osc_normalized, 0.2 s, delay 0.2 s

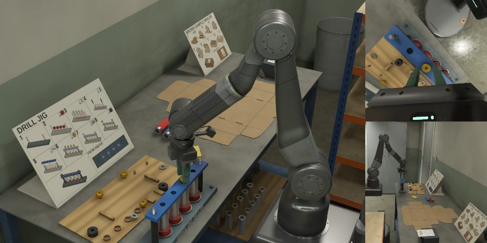R 425 75 158, 0 0 -100, -77 64 0, 34. Base. Camera -183 1198 1147, 41 -75 -53, -88 -48 0

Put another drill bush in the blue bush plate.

[0.283, 0.095, -0.066, 0.000, 0.000, 0.000, 0.28, 0.000, 0.000, 0.000]
